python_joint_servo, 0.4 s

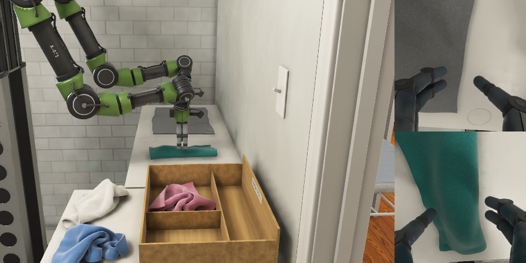R joints -17 15 84 38 -86 108, 540 -12 55, 0 0 -100, 0 -100 0, 72, tips 0 -45 146, 12 45 147, -12 45 146. L joints 10 16 85 41 -105 89, 561 238 72, 0 0 -100, 0 -100 0, 38, tips 0 29 145, 12 -27 146, -12 -27 146. Torso joints 695. Base. Camera 494 -1484 602, 7 94 -32, 100 -7 1
right.servo_j([-0.293, 0.263, 1.463, 0.665, -1.508, 1.890])
right.gripper.move(0.072)
right.move_thumb(0.000, -0.045, 0.146)
right.move_index(0.012, 0.045, 0.147)
right.move_middle(-0.012, 0.045, 0.146)
left.servo_j([0.180, 0.288, 1.476, 0.715, -1.830, 1.562])
left.gripper.move(0.038)
left.move_thumb(0.000, 0.029, 0.145)
left.move_index(0.012, -0.027, 0.146)
left.move_middle(-0.012, -0.027, 0.146)
torso.move(0.695)
base.move(0.000, 0.000, 0.000)

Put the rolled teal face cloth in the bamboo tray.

right.servo_j([-0.292, 0.263, 1.372, 0.670, -1.436, 1.832])
right.gripper.move(0.077)
right.move_thumb(0.000, -0.047, 0.146)
right.move_index(0.012, 0.047, 0.147)
right.move_middle(-0.012, 0.047, 0.146)
left.move_middle(-0.012, -0.027, 0.147)
